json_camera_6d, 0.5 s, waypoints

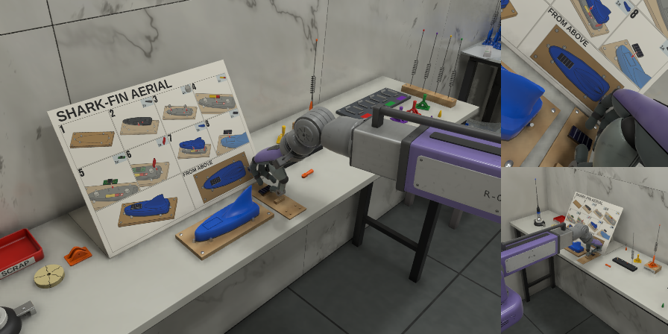R 39 52 1056, 0 84 54, -70 -39 60, 9, tips 17 28 104, 17 68 106, 6 36 87, -8 31 78, -18 32 70. Base. Camera 629, 0 -84 -54
{"arm": {"position": [0.039, 0.052, 1.056], "rotation": [-0.715, 0.378, -0.589, -0.699, -0.388, 0.600], "gripper": 0.009, "thumb": [0.017, 0.028, 0.104], "index": [0.017, 0.068, 0.106], "middle": [0.006, 0.036, 0.087], "ring": [-0.008, 0.031, 0.078], "little": [-0.018, 0.032, 0.070]}, "base": [0.000, 0.000, 0.000]}

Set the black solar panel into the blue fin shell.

{"arm": {"position": [0.039, 0.056, 1.058], "rotation": [-0.711, 0.376, -0.594, -0.703, -0.388, 0.596], "gripper": 0.004, "thumb": [0.018, 0.033, 0.104], "index": [0.018, 0.063, 0.105], "middle": [0.006, 0.036, 0.087], "ring": [-0.008, 0.031, 0.077], "little": [-0.018, 0.033, 0.070]}, "base": [0.000, 0.000, 0.000]}
